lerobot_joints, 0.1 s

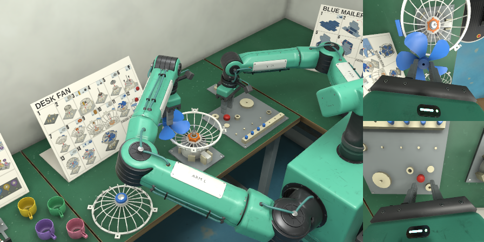R joints 94 37 -92 94 -87 90 -133, 624 -174 69, 0 1 -100, -17 99 1, 36. L joints 107 31 -93 88 104 -96 131, 628 141 194, 1 0 -100, -96 28 -1, 29. Torso joints 494. Base. Camera -219 899 1168, 54 -53 -65, -69 -72 1
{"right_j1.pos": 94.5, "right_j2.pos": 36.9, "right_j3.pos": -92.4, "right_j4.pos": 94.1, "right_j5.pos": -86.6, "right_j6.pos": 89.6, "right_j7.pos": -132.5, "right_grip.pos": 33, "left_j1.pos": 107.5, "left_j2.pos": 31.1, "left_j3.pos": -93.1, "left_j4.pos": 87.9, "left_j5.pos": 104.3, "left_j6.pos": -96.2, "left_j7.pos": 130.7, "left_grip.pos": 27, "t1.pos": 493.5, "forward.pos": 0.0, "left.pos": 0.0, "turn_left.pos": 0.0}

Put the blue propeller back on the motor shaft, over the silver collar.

{"right_j1.pos": 92.6, "right_j2.pos": 37.6, "right_j3.pos": -93.2, "right_j4.pos": 93.8, "right_j5.pos": -88.2, "right_j6.pos": 88.3, "right_j7.pos": -137.3, "right_grip.pos": 33, "left_j1.pos": 107.9, "left_j2.pos": 27.1, "left_j3.pos": -92.4, "left_j4.pos": 89.9, "left_j5.pos": 105.6, "left_j6.pos": -95.4, "left_j7.pos": 136.7, "left_grip.pos": 0, "t1.pos": 493.6, "forward.pos": 0.0, "left.pos": 0.1, "turn_left.pos": 0.0}
